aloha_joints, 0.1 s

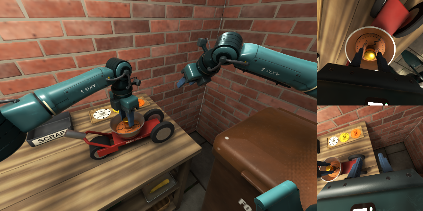R joints 102 71 -83 117 -107 72 43, 517 -298 262, 68 7 -73, 10 -99 0, 48. L joints 89 -1 -80 61 -97 99 0, 519 -48 141, 2 1 -100, -88 -47 -2, 40. Torso joints 333. Base. Camera 112 -31 479, 77 -29 -57, -35 -94 0
[1.557, -0.022, -1.399, 1.072, -1.686, 1.721, 0.005, 0.36, 1.778, 1.233, -1.448, 2.045, -1.867, 1.259, 0.757, 0.44, 0.333, 0.000, 0.000, 0.000]

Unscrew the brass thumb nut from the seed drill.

[1.565, -0.019, -1.412, 1.071, -1.668, 1.711, -0.467, 0.36, 1.778, 1.233, -1.448, 2.045, -1.867, 1.259, 0.756, 0.44, 0.333, 0.000, 0.000, 0.000]
